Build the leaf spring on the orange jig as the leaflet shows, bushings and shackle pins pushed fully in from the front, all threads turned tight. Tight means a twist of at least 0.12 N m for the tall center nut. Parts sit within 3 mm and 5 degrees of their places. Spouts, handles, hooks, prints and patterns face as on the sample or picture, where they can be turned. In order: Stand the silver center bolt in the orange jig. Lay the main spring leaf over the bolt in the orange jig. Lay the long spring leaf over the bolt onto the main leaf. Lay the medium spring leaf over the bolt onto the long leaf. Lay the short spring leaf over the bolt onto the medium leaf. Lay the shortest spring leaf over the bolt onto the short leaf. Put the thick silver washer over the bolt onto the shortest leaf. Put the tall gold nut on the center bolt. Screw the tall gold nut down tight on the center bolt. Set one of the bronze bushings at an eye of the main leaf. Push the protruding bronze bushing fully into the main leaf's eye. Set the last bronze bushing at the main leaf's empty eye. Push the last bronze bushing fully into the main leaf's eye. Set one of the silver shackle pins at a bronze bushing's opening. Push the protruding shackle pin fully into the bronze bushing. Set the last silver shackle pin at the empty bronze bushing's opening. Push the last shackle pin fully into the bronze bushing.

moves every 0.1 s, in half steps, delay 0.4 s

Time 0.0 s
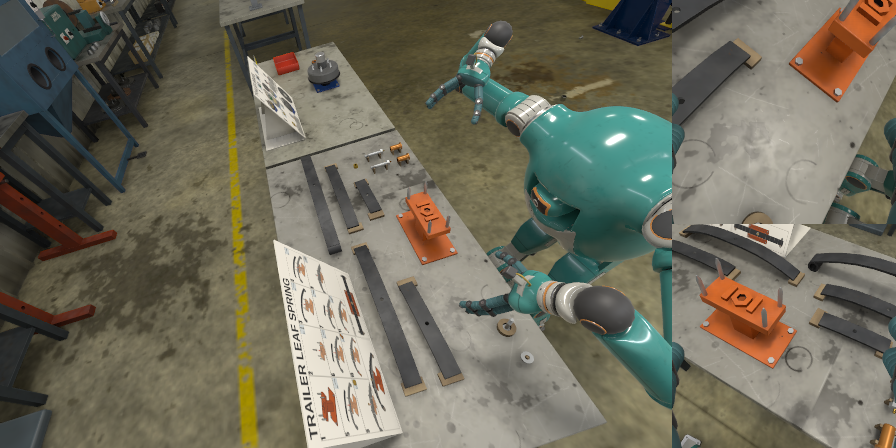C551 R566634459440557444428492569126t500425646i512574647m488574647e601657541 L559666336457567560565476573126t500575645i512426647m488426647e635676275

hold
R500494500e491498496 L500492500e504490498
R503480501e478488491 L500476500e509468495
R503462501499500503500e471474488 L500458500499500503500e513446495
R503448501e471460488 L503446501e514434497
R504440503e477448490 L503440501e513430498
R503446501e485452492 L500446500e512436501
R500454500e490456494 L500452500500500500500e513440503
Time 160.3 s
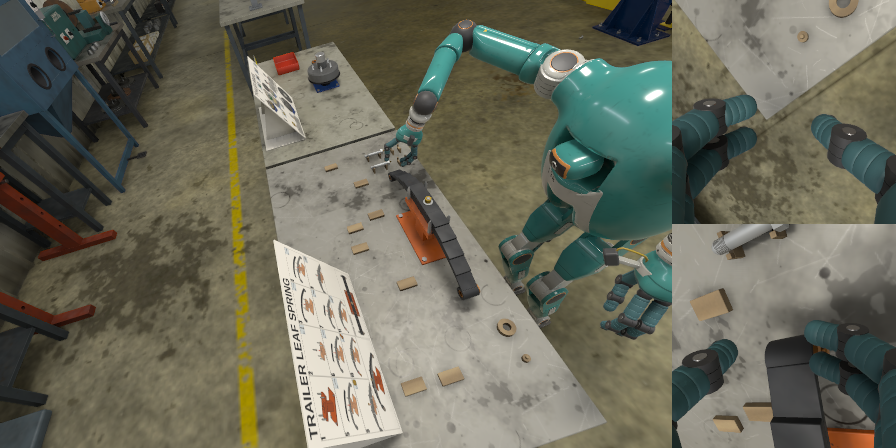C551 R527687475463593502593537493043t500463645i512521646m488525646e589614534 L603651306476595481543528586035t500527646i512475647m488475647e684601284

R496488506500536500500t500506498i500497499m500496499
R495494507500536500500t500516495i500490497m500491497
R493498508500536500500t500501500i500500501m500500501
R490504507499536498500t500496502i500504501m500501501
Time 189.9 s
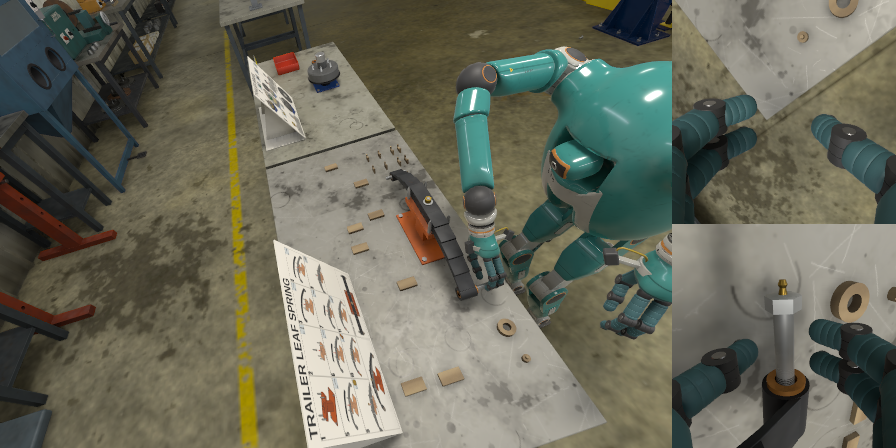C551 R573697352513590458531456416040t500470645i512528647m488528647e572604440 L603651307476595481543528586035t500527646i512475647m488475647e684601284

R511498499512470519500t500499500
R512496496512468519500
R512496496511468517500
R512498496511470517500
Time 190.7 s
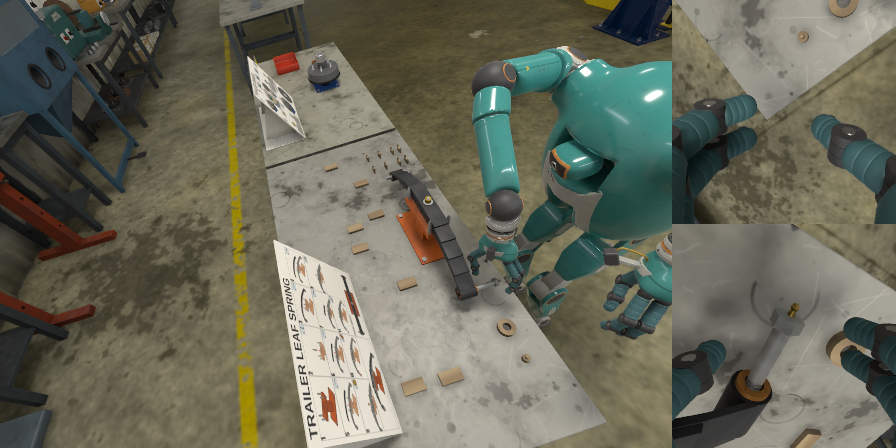C551 R577695352504597476574481436075t500453645i512545647m488546647e578600431 L603651306476595481543528586035t500527646i512475647m488475647e684601284

R508498498511470517500
R508498498509470518500
R506498499510470520500
R506498499512468519500
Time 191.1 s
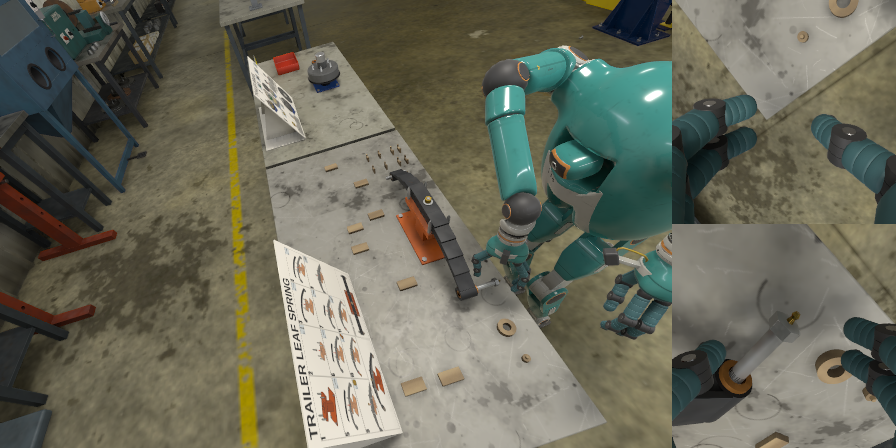C551 R579695351494598483589497454075t500453645i512545647m488546647e582598426 L603651306476595481543528586035t500527646i512475647m488475647e684601284

R504498498512468519500
R504500498511470517500
R501500497509470518500
R499500498510470520500
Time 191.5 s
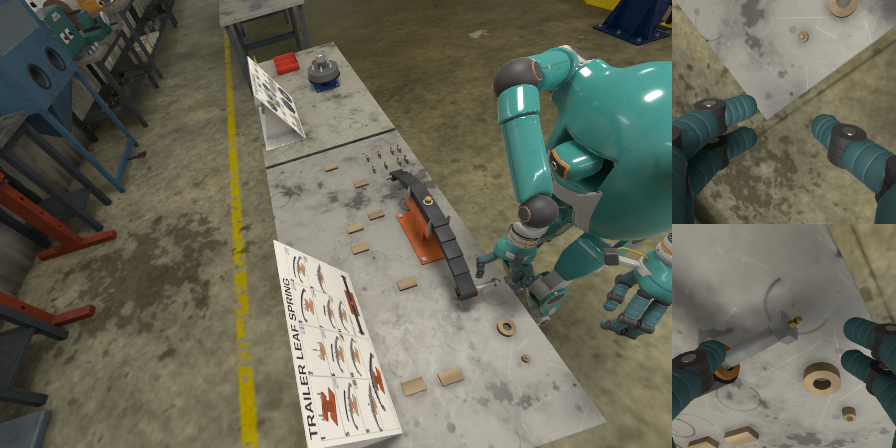C551 R580695351484598488596512476075t500453645i512546647m488546647e587596422 L603651307476595481543528586035t500527646i512475647m488475647e684601284

R495500498512470519500
R492500497510472515500
R489502497507476514500
R487500497505484511500
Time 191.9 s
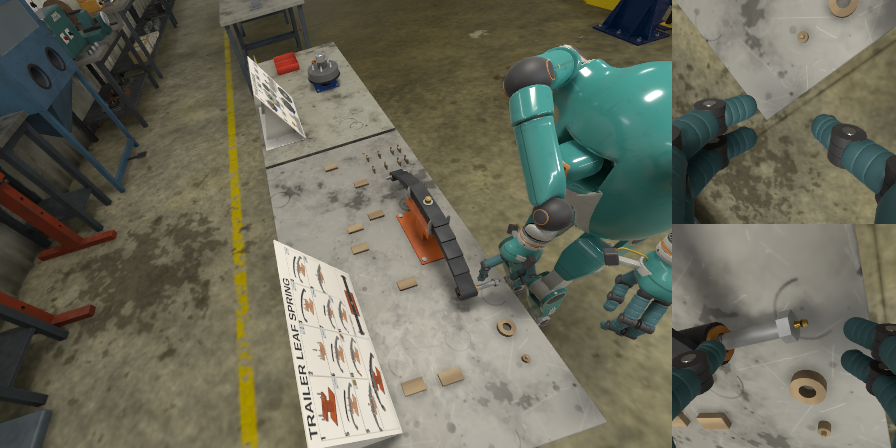C551 R580695351474596490597526500075t500453645i512546647m488546647e591595418 L603651306476595481543528586035t500527646i512475647m488475647e684601284

R487500497503490505500
R490500498501496502500
hold
hold
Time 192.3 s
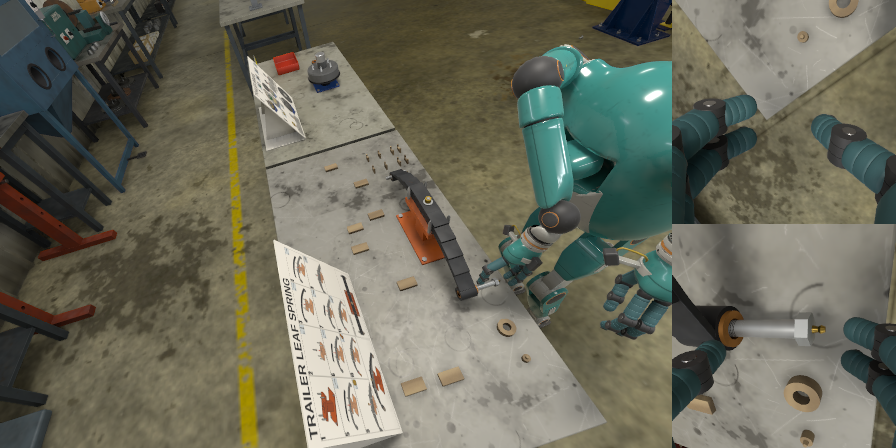C551 R578695350465593491591536520075t500453645i512546647m488546647e594594415 L603651307476595481543528586035t500527646i512475647m488475647e684601284

hold
R496504505
R490508507500498500500
R482506505
R479500498
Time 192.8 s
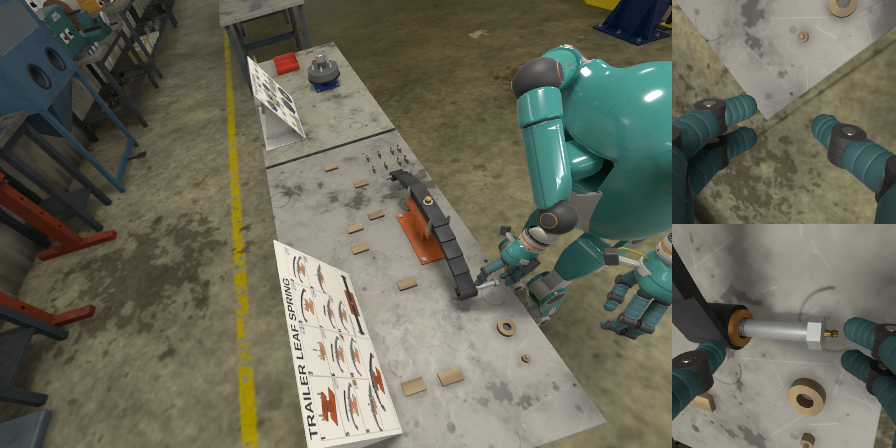C551 R576695350464593491590538523075t500453645i512546647m488546647e594595415 L603651306475595481543528586035t500527646i512475647m488475647e684601284

R477498494
R478496493
R476496492
R473494491m500496500
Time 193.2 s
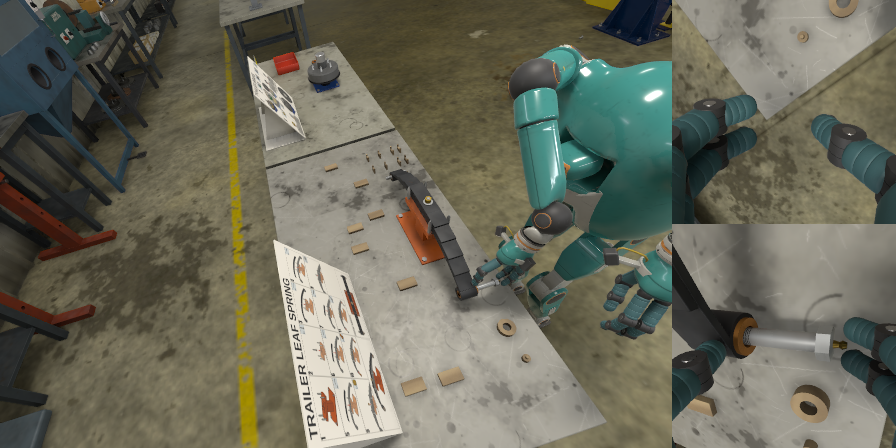C551 R574696351464593490590538524075t500453645i512546647m488546647e593595416 L603651307475595481543528586035t500527646i512475647m488475647e684601284

R469496491i500495500m500493500
R465496493i500491500m500489500
R461498493i500489501m500487501
R459498494500502504500i500487501m500484501
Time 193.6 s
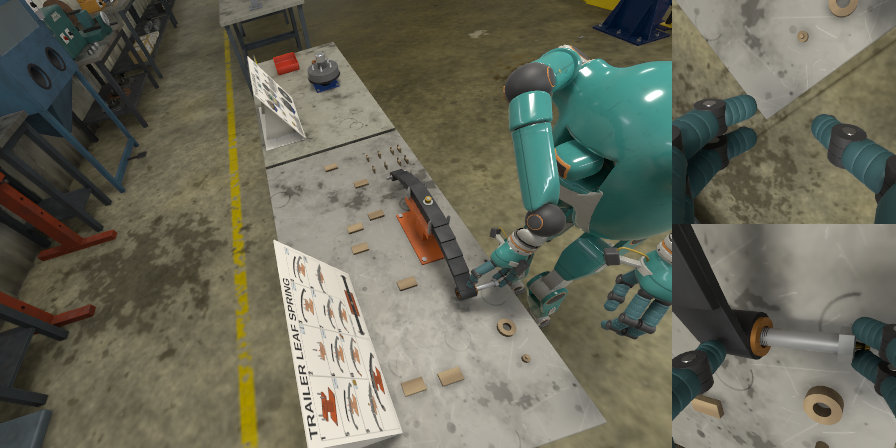C551 R570695349465593490590537524082t500453645i512552646m488553646e591597416 L603651307475595481543528586035t500527646i512475647m488475647e684601284

R459498494i500485501m500483501
R461500493i500484501m500482501
R463500494i500484500m500481500
R466500495i500485500m500482500
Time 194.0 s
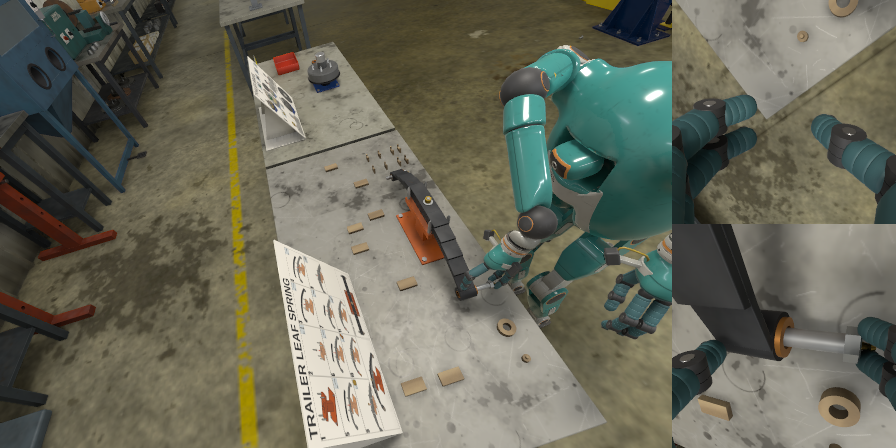C551 R566695348465593490590536524084t500453645i512554646m488555646e590600417 L603651307475595481543528586035t500527646i512475647m488475647e684601284

R469500496i500486500m500483500
R470498495
R473498496
R471498497m500485499
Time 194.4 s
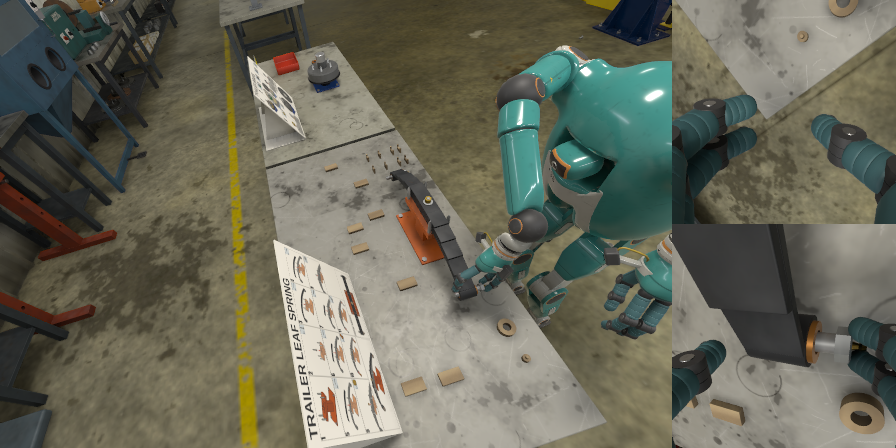C551 R560695347465593491590536524078t500453645i512547646m488549646e589603417 L603651307475595481543528586035t500527646i512475647m488475647e684601284

hold
hold
Rm500482499
Rm500481499
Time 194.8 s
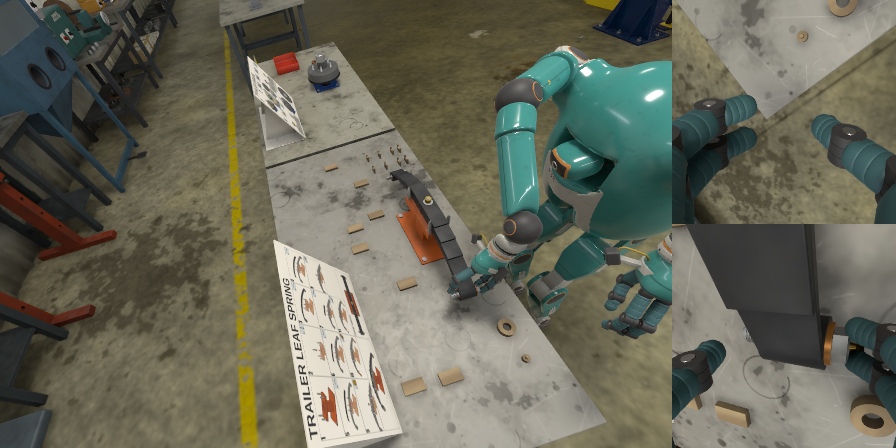C551 R558695346465593491590536524077t500453645i512547647m488548647e588605417 L603651307475595481543529586035t500527646i512475647m488475647e684601284

Rt500494500i500492500m500486500
R483502502t500492500i500495501m500490501
R492506506i500496501m500491501
R503512510t500496500i500497501m500491502
R512518514i500498501m500492502
R514518515i500501500m500495501
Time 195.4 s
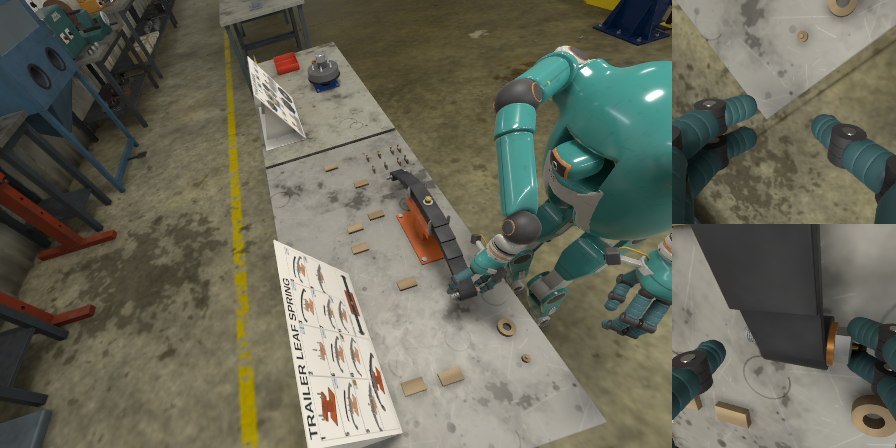C551 R558695346466594491590535524079t500452645i512548646m488549646e588606417 L603651307475595481543528586035t500527646i512475647m488475647e684601284

R514514515i500506500m500499501
R513512511i500507499m500502500
R508512507m500508499
Rm500509499
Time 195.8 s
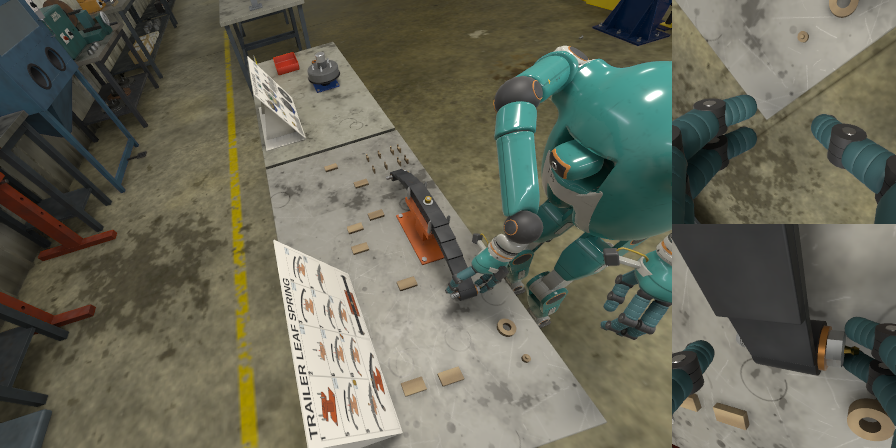C551 R559697347464593490590537523083t500445646i512546647m488545648e588604417 L603651306475595481543528586035t500527646i512475647m488475647e684601284

R503502501m500508499
Ri500501500
hold
hold
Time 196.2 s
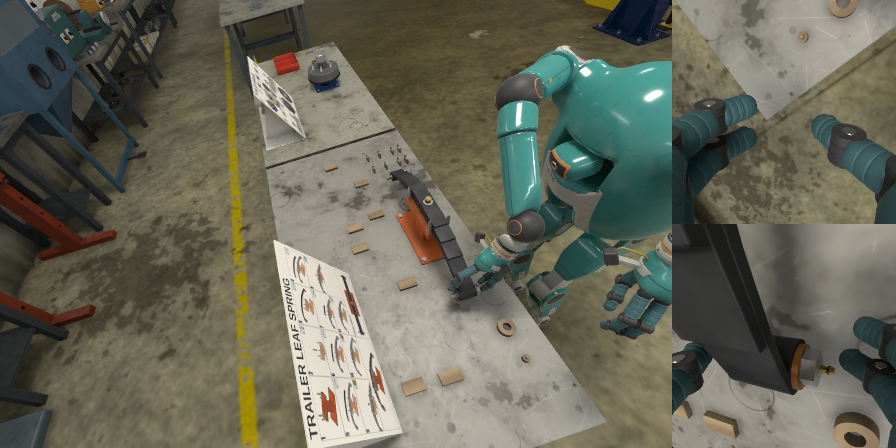C551 R562700350463593491590538523087t500445646i512552647m488546648e588603417 L603651307475595481543528586035t500527646i512475647m488475647e684601284

R502500499
R503500501
R507500501
R507500501
R507500501
